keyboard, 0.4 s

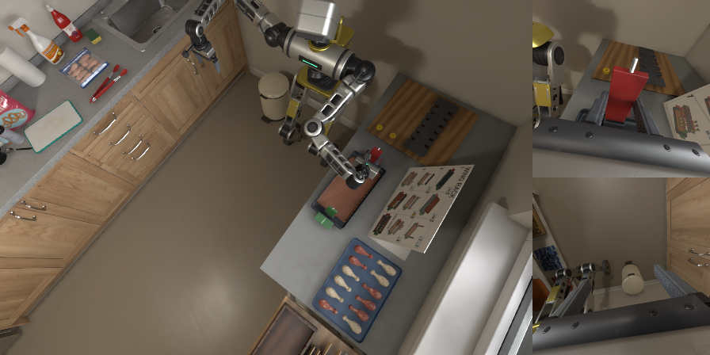R -378 998 944, 0 100 0, -81 0 58, 110. L 398 1142 482, 57 42 70, 77 1 -63, 44. Base. Camera 1281, -9 94 32, 100 9 0

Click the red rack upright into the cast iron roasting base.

L> d2 f16 w2 e1 x10
